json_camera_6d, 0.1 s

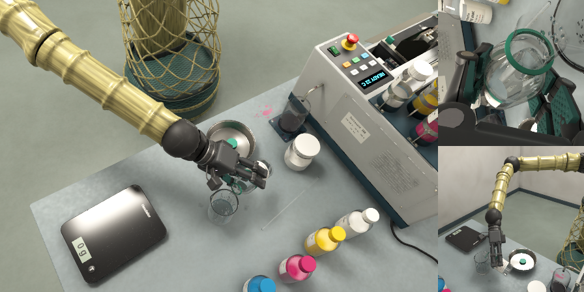R 83 86 818, 73 45 51, -64 21 74, 55. Camera 848, 12 -47 -87
{"arm": {"position": [0.083, 0.086, 0.818], "rotation": [-0.223, 0.867, -0.445, -0.640, 0.214, 0.738], "gripper": 0.055}}

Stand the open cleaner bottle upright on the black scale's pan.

{"arm": {"position": [0.083, 0.089, 0.822], "rotation": [-0.210, 0.818, -0.536, -0.716, 0.244, 0.654], "gripper": 0.046}}
